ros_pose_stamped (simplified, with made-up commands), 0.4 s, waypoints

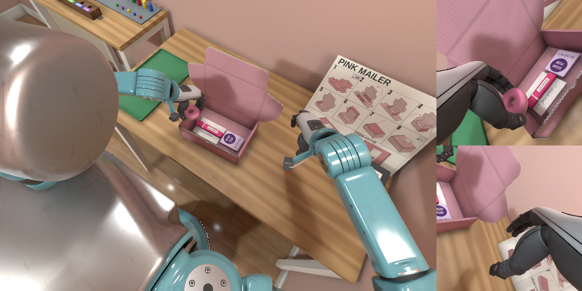R 488 -251 1019, 18 1 -98, 82 56 15, 71, tips 15 4 124, 21 89 125, 4 90 125. L 440 88 926, 0 0 -100, -98 20 1, 50, tips 15 -12 124, 21 -77 125, 4 -77 125. Base. Camera 112 -226 1553, 39 24 -89, 56 -83 2
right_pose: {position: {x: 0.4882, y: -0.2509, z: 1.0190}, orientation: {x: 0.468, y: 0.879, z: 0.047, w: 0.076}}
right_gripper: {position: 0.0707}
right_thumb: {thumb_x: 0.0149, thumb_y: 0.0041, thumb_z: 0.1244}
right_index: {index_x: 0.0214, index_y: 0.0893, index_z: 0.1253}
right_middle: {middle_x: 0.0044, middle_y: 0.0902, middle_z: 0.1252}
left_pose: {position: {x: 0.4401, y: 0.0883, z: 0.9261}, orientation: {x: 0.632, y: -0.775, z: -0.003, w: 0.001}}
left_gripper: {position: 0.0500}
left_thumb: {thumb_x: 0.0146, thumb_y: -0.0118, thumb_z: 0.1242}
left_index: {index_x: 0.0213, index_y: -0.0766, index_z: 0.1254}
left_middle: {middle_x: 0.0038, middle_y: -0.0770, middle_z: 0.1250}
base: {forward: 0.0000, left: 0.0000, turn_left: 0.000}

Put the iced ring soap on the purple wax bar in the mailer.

right_pose: {position: {x: 0.4880, y: -0.2509, z: 1.0191}, orientation: {x: 0.468, y: 0.879, z: 0.048, w: 0.076}}
right_gripper: {position: 0.0708}
right_thumb: {thumb_x: 0.0150, thumb_y: 0.0044, thumb_z: 0.1243}
right_index: {index_x: 0.0215, index_y: 0.0893, index_z: 0.1253}
right_middle: {middle_x: 0.0044, middle_y: 0.0903, middle_z: 0.1251}
left_pose: {position: {x: 0.4695, y: -0.0321, z: 0.9183}, orientation: {x: 0.635, y: -0.772, z: 0.001, w: -0.003}}
left_gripper: {position: 0.0351}
left_thumb: {thumb_x: 0.0153, thumb_y: -0.0226, thumb_z: 0.1232}
left_index: {index_x: 0.0209, index_y: -0.0691, index_z: 0.1244}
left_middle: {middle_x: 0.0039, middle_y: -0.0729, middle_z: 0.1241}
base: {forward: -0.0002, left: 0.0000, turn_left: 0.000}
